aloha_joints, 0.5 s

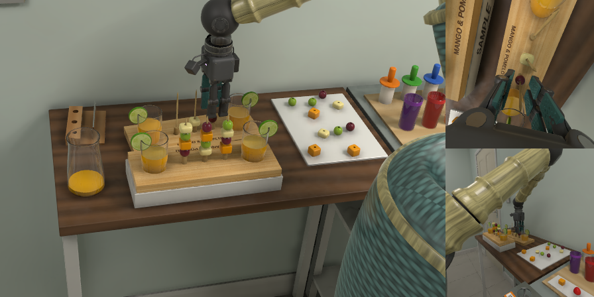R joints 130 22 44 99 -53 -63 -21, 755 -69 87, 0 0 -100, 96 -29 0, 32. Torso joints 539. Base. Camera -300 770 955, 62 -51 -59, -60 -80 7
[2.266, 0.385, 0.776, 1.722, -0.930, -1.091, -0.373, 0.28, 0.539, 0.000, 0.000, 0.000]

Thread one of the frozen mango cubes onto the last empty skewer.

[2.356, 0.524, 0.797, 1.771, -0.941, -1.204, -0.547, 0.28, 0.539, 0.000, 0.000, 0.000]
